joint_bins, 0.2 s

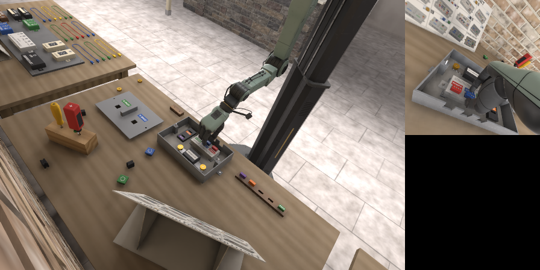R joints -48 -6 99 -9 -53 14, 404 353 59, 6 5 -100, 79 61 8, 10, tips 19 36 149, 21 76 150, 8 52 89, -13 48 80. Torso joints 831. Base. Camera 581 1076 835, -14 -69 -71, -99 2 17

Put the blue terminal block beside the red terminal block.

128 128 132 128 124 128 21 128 128 128 128 128 128 128 128 128 128 128 128 128 128 128 128
